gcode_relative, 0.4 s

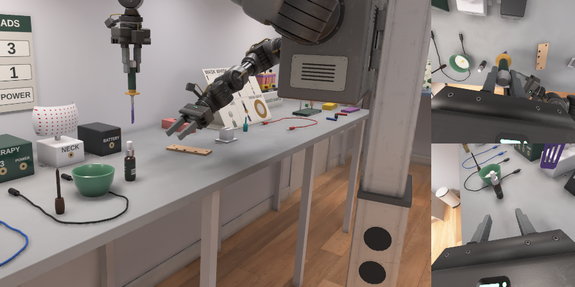R 495 14 112, 33 78 -53, 92 -40 -1, 52. L 630 49 303, 0 0 -100, -31 -95 0, 26. Base. Camera -125 1042 403, 41 -88 -26, -90 -43 4

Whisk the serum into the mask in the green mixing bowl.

T1 G91 G1 X0.2 Y-1.2 Z0.3
T2 G91 G1 X-0.3 Y-1.4 Z-0.4 A0.0 B0.0 C0.0 S0.0
M100 (base) 0.0 0.0 1.0
